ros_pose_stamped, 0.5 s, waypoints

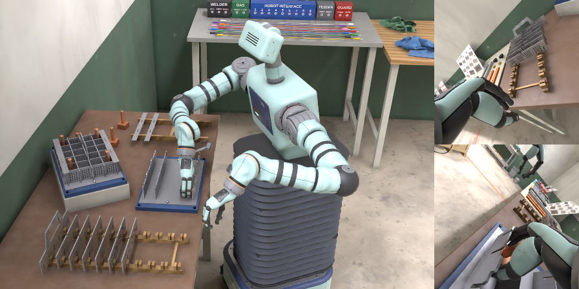R 474 195 38, 1 0 -100, 41 91 0, 47, tips 12 9 104, 17 69 105, 3 69 105. L 478 471 114, 9 1 -100, -96 -25 -9, 14, tips 12 -26 105, 17 -52 106, 4 -53 106. Base. Camera 864 1588 1105, -29 -80 -52, -94 33 0
right_pose: {position: {x: 0.4738, y: 0.1953, z: 0.0376}, orientation: {x: 0.208, y: 0.978, z: 0.000, w: 0.003}}
right_gripper: {position: 0.0468}
right_thumb: {thumb_x: 0.0123, thumb_y: 0.0095, thumb_z: 0.1045}
right_index: {index_x: 0.0173, index_y: 0.0689, index_z: 0.1054}
right_middle: {middle_x: 0.0029, middle_y: 0.0689, middle_z: 0.1052}
left_pose: {position: {x: 0.4783, y: 0.4707, z: 0.1138}, orientation: {x: -0.790, y: 0.612, z: -0.030, w: 0.031}}
left_gripper: {position: 0.0142}
left_thumb: {thumb_x: 0.0123, thumb_y: -0.0259, thumb_z: 0.1048}
left_index: {index_x: 0.0173, index_y: -0.0524, index_z: 0.1055}
left_middle: {middle_x: 0.0036, middle_y: -0.0529, middle_z: 0.1055}
base: {forward: 0.0000, left: 0.0000, turn_left: 0.000}

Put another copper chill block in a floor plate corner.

right_pose: {position: {x: 0.4759, y: 0.1843, z: 0.1233}, orientation: {x: 0.210, y: 0.978, z: 0.000, w: 0.003}}
right_gripper: {position: 0.0475}
right_thumb: {thumb_x: 0.0124, thumb_y: 0.0089, thumb_z: 0.1044}
right_index: {index_x: 0.0173, index_y: 0.0700, index_z: 0.1054}
right_middle: {middle_x: 0.0034, middle_y: 0.0700, middle_z: 0.1052}
left_pose: {position: {x: 0.4782, y: 0.4707, z: 0.1138}, orientation: {x: -0.790, y: 0.612, z: -0.030, w: 0.032}}
left_gripper: {position: 0.0140}
left_thumb: {thumb_x: 0.0124, thumb_y: -0.0259, thumb_z: 0.1049}
left_middle: {middle_x: 0.0037, middle_y: -0.0529, middle_z: 0.1056}
base: {forward: 0.0001, left: -0.0001, turn_left: 0.000}
